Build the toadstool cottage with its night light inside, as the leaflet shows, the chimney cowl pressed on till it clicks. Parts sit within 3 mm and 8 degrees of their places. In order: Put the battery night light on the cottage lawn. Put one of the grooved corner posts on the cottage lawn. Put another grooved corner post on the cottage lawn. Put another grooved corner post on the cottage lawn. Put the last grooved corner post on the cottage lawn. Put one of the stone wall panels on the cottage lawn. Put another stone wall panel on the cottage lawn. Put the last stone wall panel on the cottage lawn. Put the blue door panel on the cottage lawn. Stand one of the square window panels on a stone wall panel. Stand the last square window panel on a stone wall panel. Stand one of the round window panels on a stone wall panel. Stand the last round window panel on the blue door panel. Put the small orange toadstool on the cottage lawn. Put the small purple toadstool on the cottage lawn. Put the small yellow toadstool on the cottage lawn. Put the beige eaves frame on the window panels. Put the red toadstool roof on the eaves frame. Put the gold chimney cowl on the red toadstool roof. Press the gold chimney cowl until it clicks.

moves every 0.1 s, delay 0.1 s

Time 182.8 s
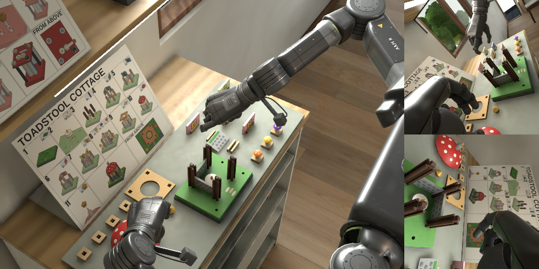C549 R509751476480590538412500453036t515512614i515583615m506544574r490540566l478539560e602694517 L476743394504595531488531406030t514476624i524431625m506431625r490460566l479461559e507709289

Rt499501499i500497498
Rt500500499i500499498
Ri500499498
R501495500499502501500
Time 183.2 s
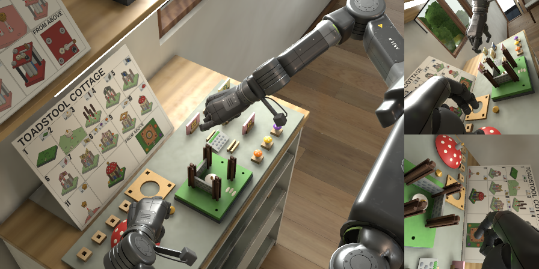C549 R509751476480590538412500453032t516515608i515579610m506544574r490540566l478539560e602694517 L476743394504595531488531406030t514476624i524431625m506431625r490460566l479461559e507709289

R501490500498504501500t500500499
R501490502495508503500
R500496504493512504500
R500504505492515505500
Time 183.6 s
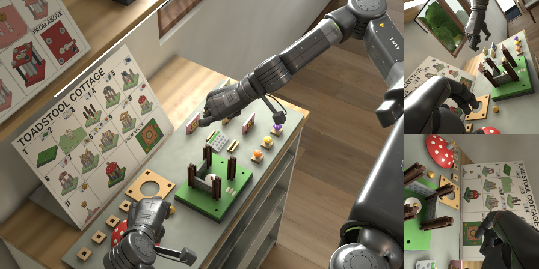C549 R509749476481592534407494463031t516515608i516579608m506544574r490540566l478539560e603695517 L476743393504595531488531406030t514476624i524431625m506431625r490460566l479461559e507709289

R499509506492515505500
R499515509491516505500
R498519511491516505500
R498520510491516505500
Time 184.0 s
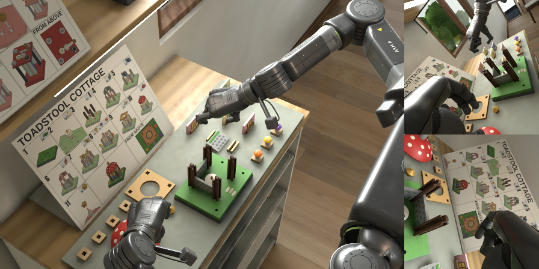C549 R508755479481595527402485485031t516515607i516579608m506544574r490540566l478539560e603702518 L476743394504595531488531406030t514476624i524431625m506431625r490460566l479461559e507709289

R498518509492515505500e499516500
R499517507492515505500
R500518506491516505500
R500517505491516505500
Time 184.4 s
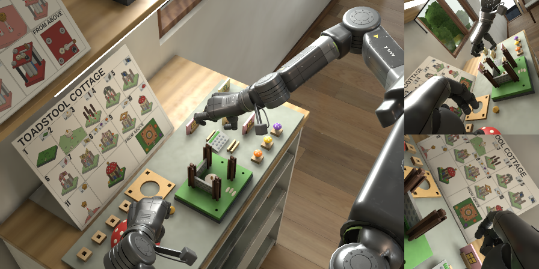C549 R507762482480596519403478509031t516515607i516579608m506544574r490540566l478539560e603709518 L476743394504595531488531406030t514476624i524431625m506431625r490460566l479461559e507709289

R500517505492515505500
R500518504492515505500
R500518504492515504500
R500518503491515504500
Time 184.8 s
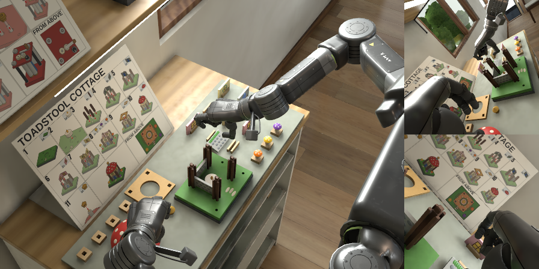C549 R506770483477597512409474533031t516515607i516579608m506544574r490540566l478539560e603717517 L476743394504595531488531406030t514476624i524431625m506431625r490460566l479461559e507709289

R501518502492515505500e497517496
R502518501494513504500e496515496
R501515501496508503500
R501509501497504501500
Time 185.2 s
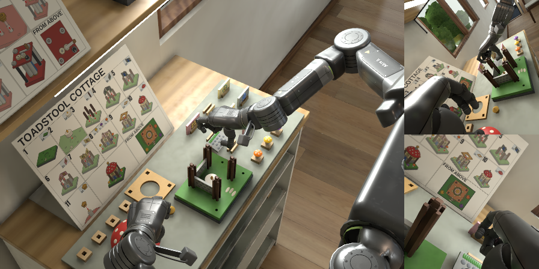C549 R506777484474596507418474551031t516515607i516579608m506544574r490540566l478539560e602724516 L476743394504595531488531406030t514476624i524431625m506431625r490460566l479461559e507709289

R501503501
hold
hold
R501508499
R501516499
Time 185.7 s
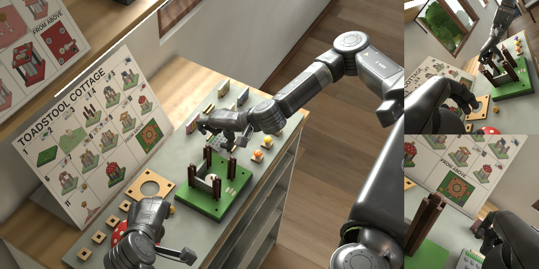C549 R506778484473596506419474552031t516515607i516579608m506544574r490540566l478539560e602725515 L476743394504595531488531406030t514476624i524431625m506431625r490460566l479461559e507709289

R502519500
R501513501
R502508500
hold
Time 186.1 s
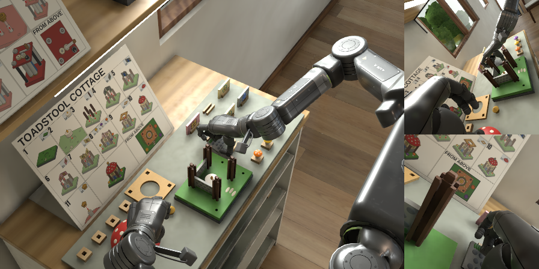C549 R506785483474596506418474552031t516515607i516579608m506544574r490540566l478539560e602728515 L476743393504595531488531406030t514476624i524431625m506431625r490460566l479461559e507709289

Rt499500500
hold
R501503502
R501503502499500498500
R500504502497500495500t499499501
